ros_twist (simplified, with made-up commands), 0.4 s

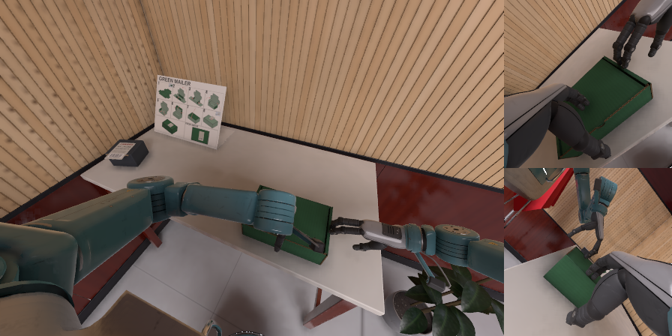R 469 -132 849, 6 51 -86, -1 86 51, 78, tips 15 -1 124, 21 92 125, 4 92 125. L 405 43 883, -12 0 -99, -99 0 12, 84, tips 15 3 125, 21 -97 125, 5 -96 125. Base. Head 22 44. Camera 146 31 1363, 67 26 -69, 37 -93 0

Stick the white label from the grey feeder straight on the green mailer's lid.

right_twist: {linear: {x: -0.001, y: -0.061, z: 0.125}, angular: {x: 0.00, y: 0.00, z: 0.00}}
right_gripper: {position: 0.079}
right_thumb: {thumb_x: 0.000, thumb_y: 0.000, thumb_z: 0.000}
right_index: {index_x: 0.000, index_y: 0.016, index_z: -0.002}
right_middle: {middle_x: 0.000, middle_y: 0.011, middle_z: 0.000}
left_twist: {linear: {x: -0.001, y: 0.000, z: 0.105}, angular: {x: 0.00, y: 0.00, z: 0.00}}
left_gripper: {position: 0.084}
left_thumb: {thumb_x: 0.000, thumb_y: 0.000, thumb_z: 0.000}
left_index: {index_x: 0.000, index_y: 0.000, index_z: 0.000}
left_middle: {middle_x: -0.003, middle_y: -0.003, middle_z: 0.000}
cmd_vel: {linear: {x: 0.000, y: 0.000}, angular: {z: 0.000}}
head: {pan: 0.00, tilt: 0.00}
